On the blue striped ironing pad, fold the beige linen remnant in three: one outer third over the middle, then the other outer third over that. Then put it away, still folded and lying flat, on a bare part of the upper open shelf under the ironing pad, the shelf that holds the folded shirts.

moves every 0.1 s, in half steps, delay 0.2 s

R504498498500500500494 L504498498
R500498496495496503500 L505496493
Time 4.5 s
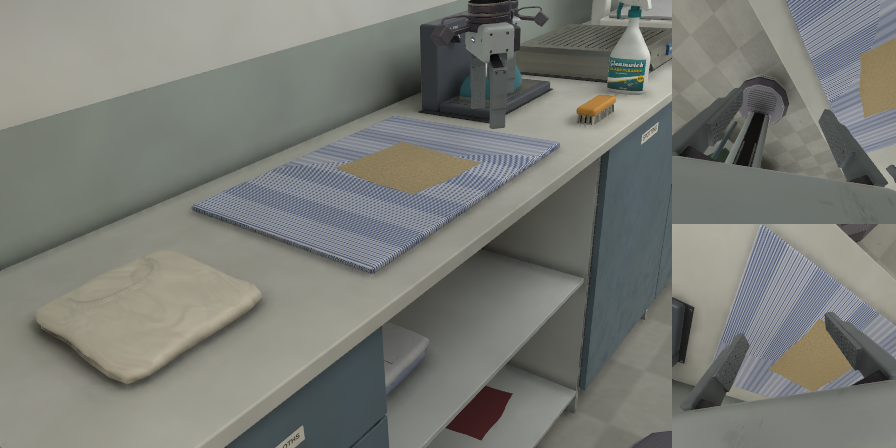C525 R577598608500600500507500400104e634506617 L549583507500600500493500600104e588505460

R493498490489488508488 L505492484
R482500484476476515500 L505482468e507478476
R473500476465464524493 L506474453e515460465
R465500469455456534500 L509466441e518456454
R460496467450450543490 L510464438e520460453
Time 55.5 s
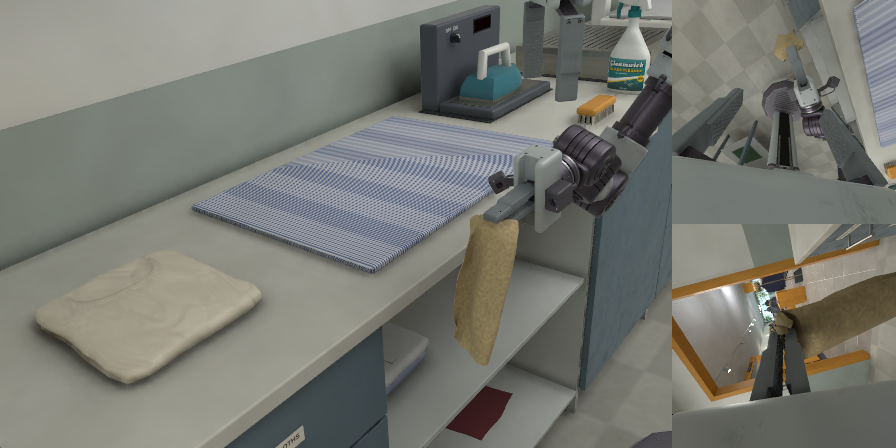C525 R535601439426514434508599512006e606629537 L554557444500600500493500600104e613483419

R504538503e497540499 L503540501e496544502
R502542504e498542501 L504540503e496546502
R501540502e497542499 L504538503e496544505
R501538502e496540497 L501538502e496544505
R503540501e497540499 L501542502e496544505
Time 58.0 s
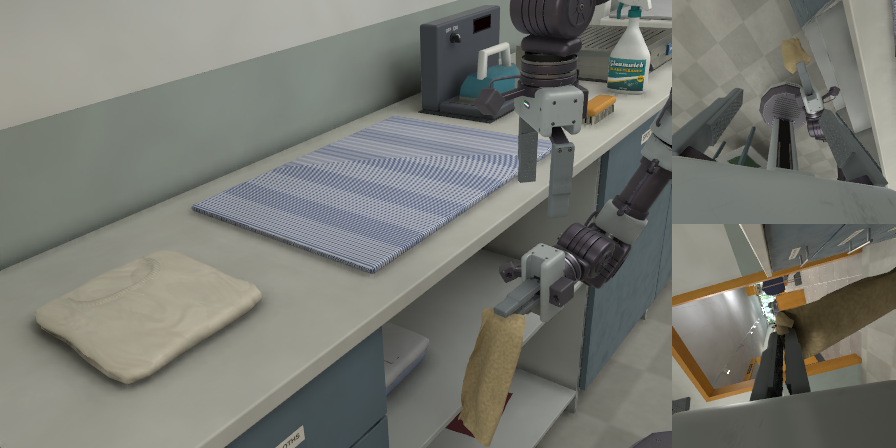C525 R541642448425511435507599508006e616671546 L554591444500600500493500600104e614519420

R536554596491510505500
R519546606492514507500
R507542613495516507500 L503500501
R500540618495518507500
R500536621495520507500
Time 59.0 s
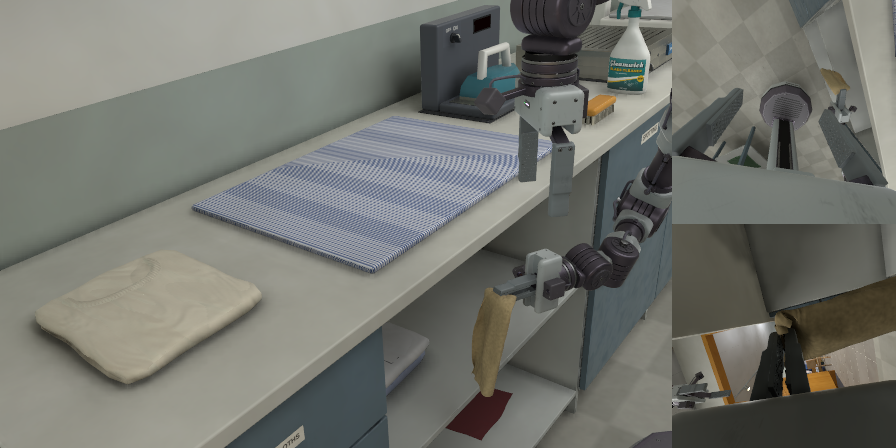C525 R551668507410495457496600495006e653668586 L554591444500600500493500600104e613519420

R523530622498526505500
R524528624498528505500
R524528624498528505500
R518528622498528505500
R509526621500528504500e521492505
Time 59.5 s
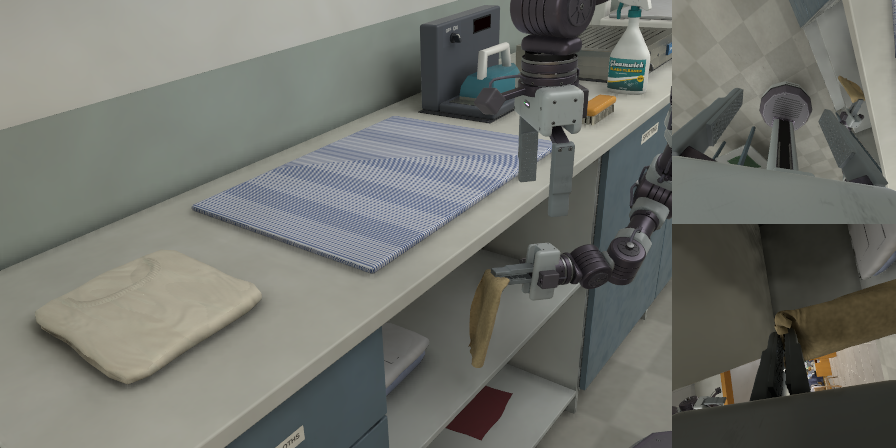C525 R556676539403489478489599495006e666662594 L554591444500600500493500600104e613519420

R489520613499528503500e503498501
R467514611498526501500
R448510606500524500500
R438506604500524500500
R435506602499524498500
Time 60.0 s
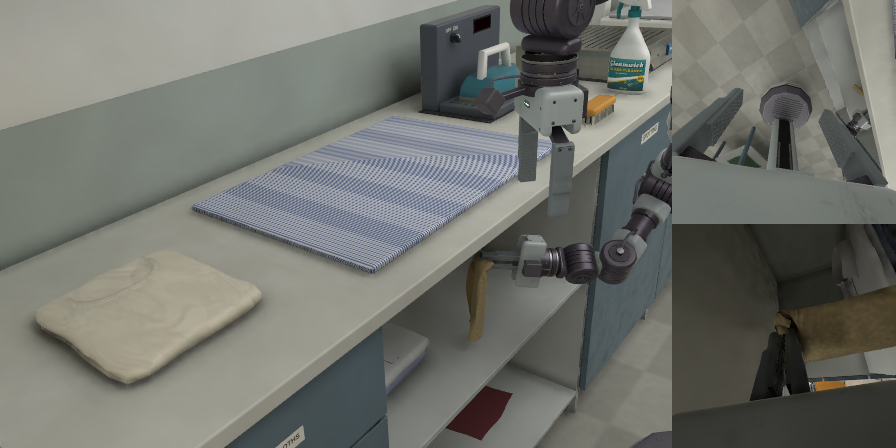C525 R553682569401486500486599498006e670660596 L554591444500600500493500600104e613519420

R435506602498524496500
R435506602501524497500
R435506599501522497500
R439506597498522496500
R450510589497520495500
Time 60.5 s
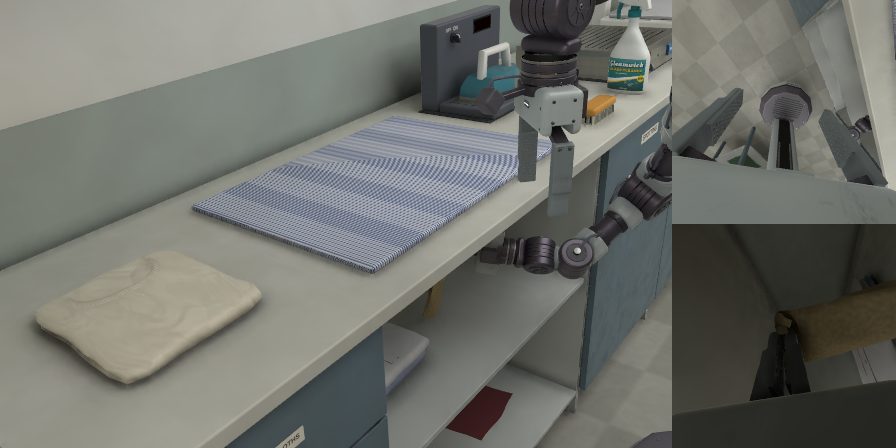C525 R536684596403487520487599501006e659662595 L554591444500600500493500600104e613519420

R477522567500518491500
R510536540500512487500
R543550513497506481500
R565560494495502478500
R576564486497500477500
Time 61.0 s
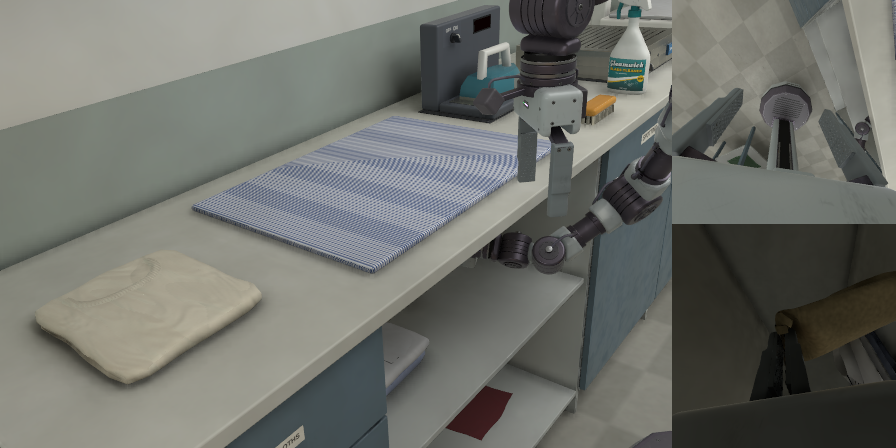C525 R530690614406494534494600502006e650663593 L554591444500600500493500600104e613519420

R578564485497500477500e551488513
R578564485497500477500e547488511
R576562484495500478500e543488508
R574560485496500480500e540490506
R568556488497500479500
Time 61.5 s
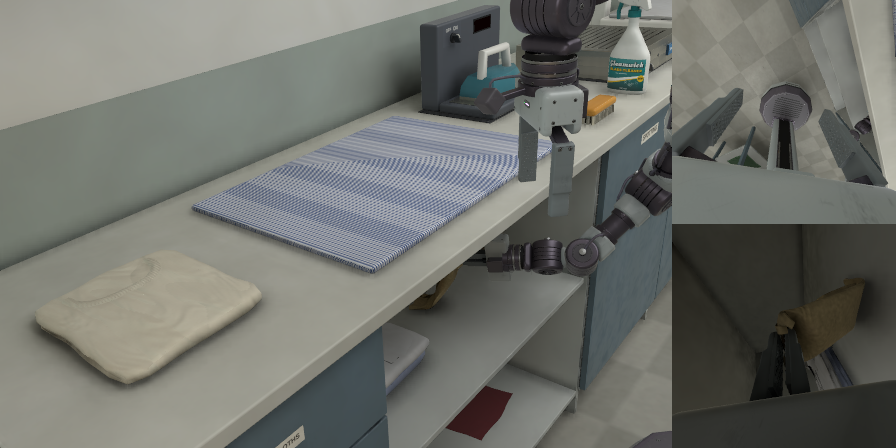C525 R550707611407515534515599498006e664660597 L554591444500600500493500600104e613519420

R564552488497500479500
R560548488497500481500
R558548489497500481500
R556548490497500481500
R558548489497500481500
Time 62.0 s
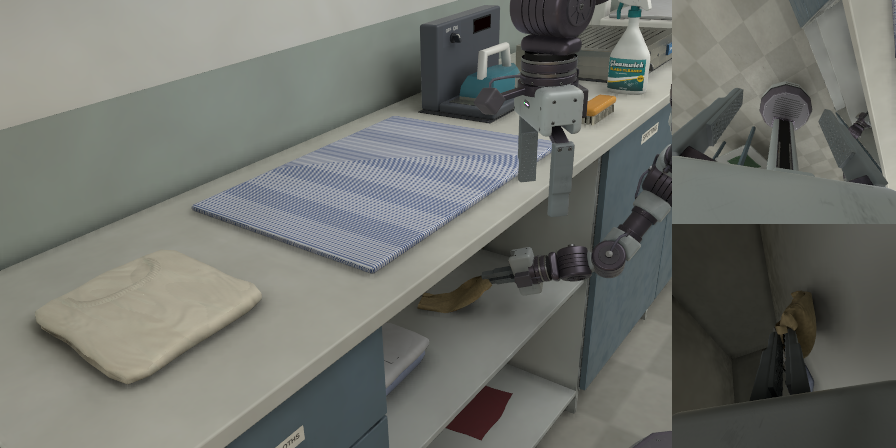C525 R567722608412533533533594494006e673658598 L554591444500600500493500600104e613519420

R558548489497500481500
R555544488497500481500
R550540491498500483500
R539532492497500486500
R527520495500500491500
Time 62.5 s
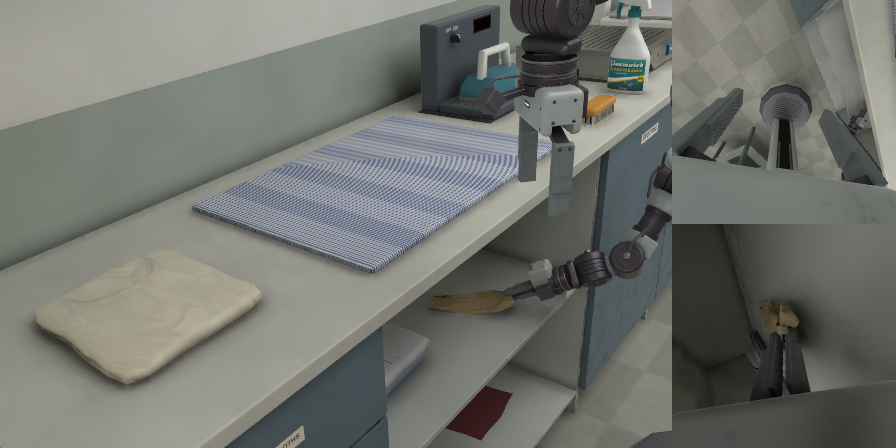C525 R581734605418548532548587492006e679655599 L554591444500600500493500600104e613520420

R514508497500500496500
hold
hold
hold
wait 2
R499498498
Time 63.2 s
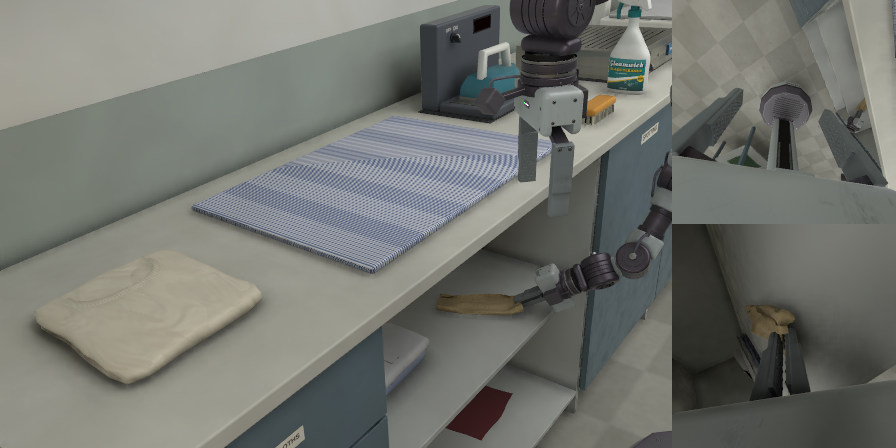C525 R586738604421553531553584491006e681655599 L554591444500600500493500600104e613520420

hold
R499498498
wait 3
R502496499500500500503
R502494499500500500510
R502494499
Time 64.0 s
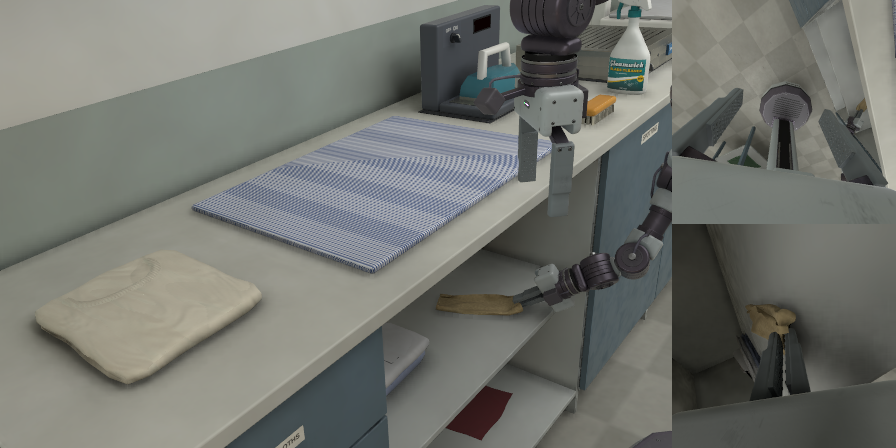C525 R585738604421553531553584491006e681655599 L554591444500600500493500600104e613520420

R504492498500500500505
R511490494
R519490492500500500505
R530488488
R539480483500500500509
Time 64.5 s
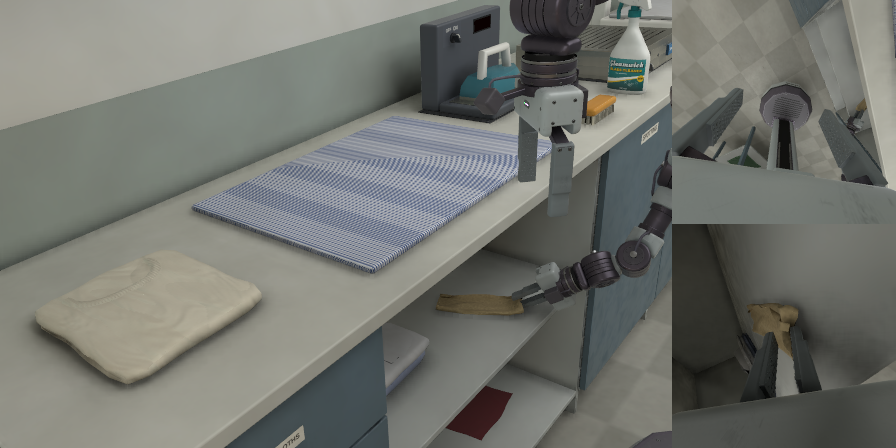C525 R586737604421553531553584491018e682654599 L554591444500600500493500600104e613520420

R544466481
R549450480501500502512
R550438479
R548436479
R539446483
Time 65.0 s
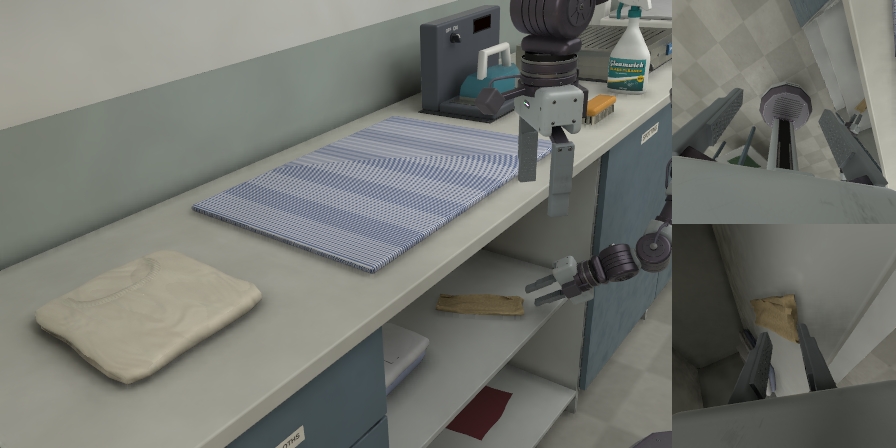C525 R596730600421554531554584491036e690648601 L554591444500600500493500600104e613520420

R530460488
R515476494
hold
hold
hold
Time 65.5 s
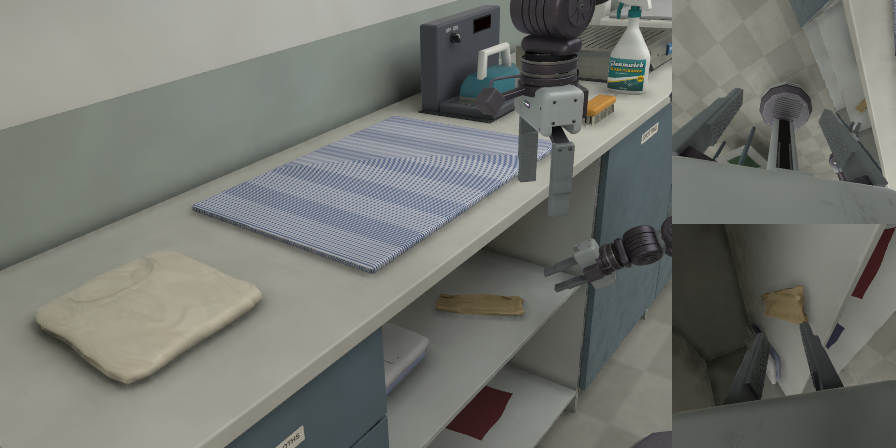C525 R605718596421553531553584491040e697640603 L554591444500600500493500600104e613520420

hold
hold
hold
hold
hold
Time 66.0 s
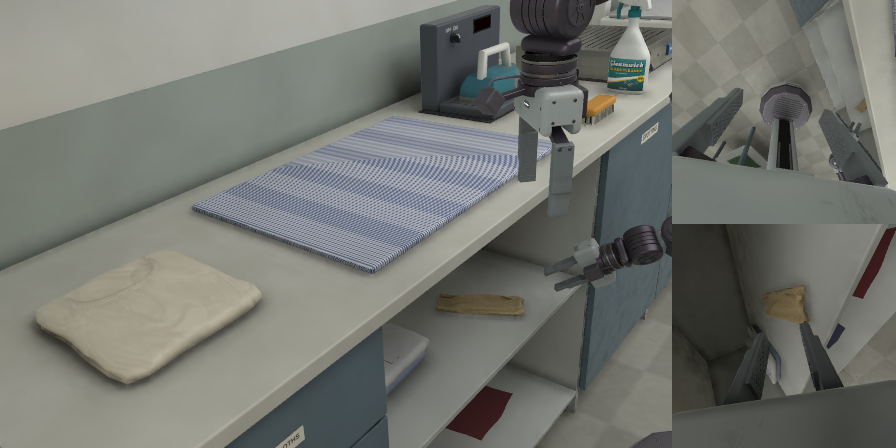C525 R605718596421553531553584491040e697640603 L554591444500600500493500600104e613520420

hold
hold
hold
hold
hold
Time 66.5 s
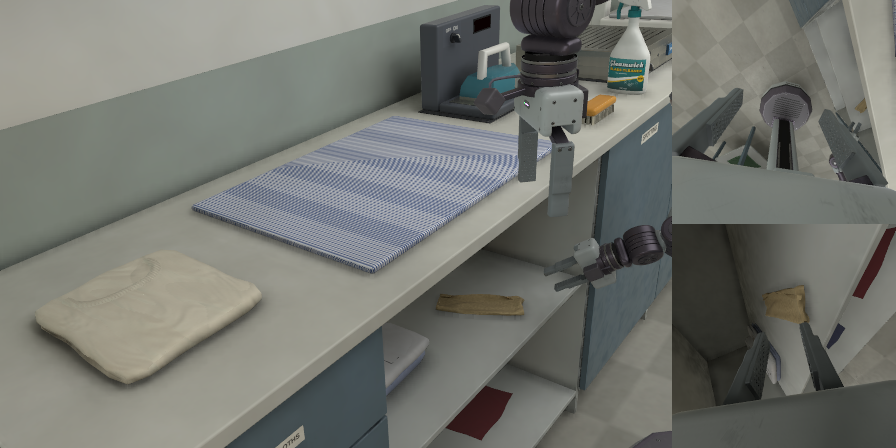C525 R605718596421553531553584491040e697640603 L554591444500600500493500600104e613520420

done
